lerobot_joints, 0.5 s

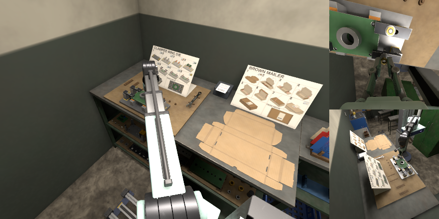R joints 47 97 104 104 0 -97 -149, 506 -481 141, 0 0 -100, -98 -22 -1, 16. Torso joints 658. Base. Camera 1 102 792, 41 -59 -70, -83 -56 0
{"j1.pos": 46.6, "j2.pos": 97.0, "j3.pos": 103.7, "j4.pos": 103.7, "j5.pos": 0.4, "j6.pos": -96.9, "j7.pos": -149.3, "grip.pos": 17, "t1.pos": 658.1, "forward.pos": 0.0, "left.pos": 0.0, "turn_left.pos": 0.0}

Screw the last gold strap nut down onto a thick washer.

{"j1.pos": 46.5, "j2.pos": 96.5, "j3.pos": 102.7, "j4.pos": 102.7, "j5.pos": 0.1, "j6.pos": -96.4, "j7.pos": -151.1, "grip.pos": 9, "t1.pos": 658.1, "forward.pos": 0.2, "left.pos": 0.0, "turn_left.pos": 0.0}
